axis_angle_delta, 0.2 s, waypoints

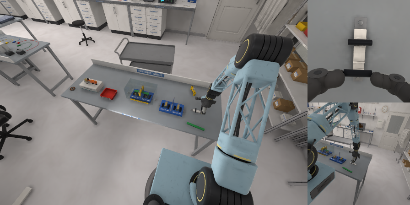R 705 -25 63, 4 0 -100, 100 1 4, 37, tips 0 -33 158, 30 117 163, 0 28 160, -30 117 163. Base. Camera 10 225 963, 56 18 -81, 31 -95 0

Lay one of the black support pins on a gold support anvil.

position: -0.8 4.4 3.3; rotation: 0.08 1.00 -0.03 1.2; gripper: 2.3; thumb: 0.0 0.5 -0.2; index: 0.0 -0.6 0.4; middle: 0.0 -0.9 -0.3; ring: 0.0 -0.6 0.4
